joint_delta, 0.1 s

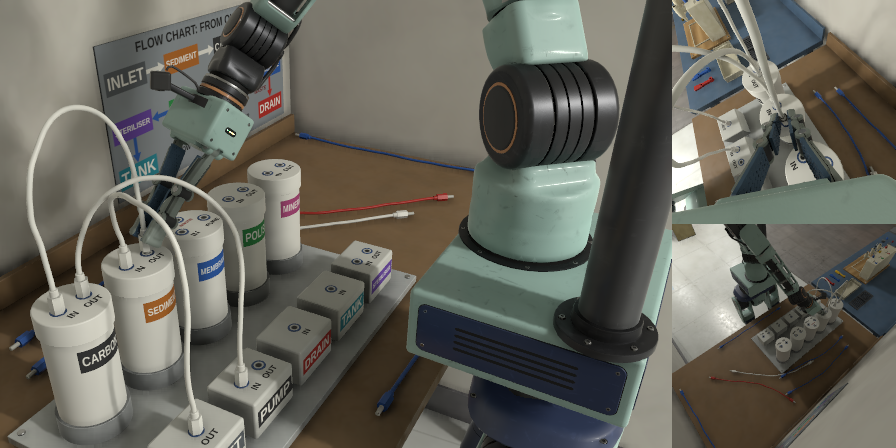R joints 45 35 48 124 35 27 -111, 465 145 212, 16 64 -75, 97 -25 0, 14. Torso joints 435. Base. Camera -107 682 626, 43 -77 -48, -87 -49 1

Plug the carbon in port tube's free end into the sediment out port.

R482507486498491488508486 B500500500
